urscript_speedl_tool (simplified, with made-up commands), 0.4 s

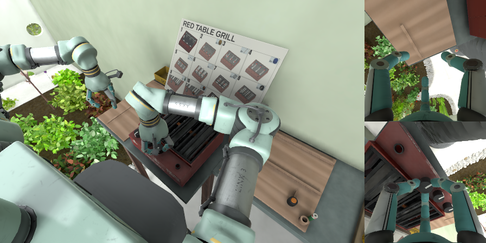R -121 559 351, 0 100 0, -95 0 32, 25, tips 0 -20 146, 18 10 145, -17 10 145. L -365 536 581, 0 100 0, 78 0 -62, 74, tips 0 45 147, 39 -22 146, -39 -23 146. Base. Camera 676, -5 77 64, 100 7 0

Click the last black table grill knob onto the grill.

right: speedl(in_tool([0.001, -0.002, 0.007, 0.00, 0.00, 0.02]), a=5)
right: rq_move(237)
right: set_thumb([0.000, 0.000, 0.000])
right: set_index([0.000, 0.000, 0.000])
right: set_middle([0.000, 0.000, 0.000])
left: speedl(in_tool([0.000, 0.000, 0.000, 0.00, 0.00, 0.00]), a=5)
left: rq_move(122)
left: set_thumb([0.000, 0.000, 0.000])
left: set_index([0.000, 0.000, 0.000])
left: set_middle([0.000, 0.000, 0.000])
set_base([0.000, 0.000, 0.000])
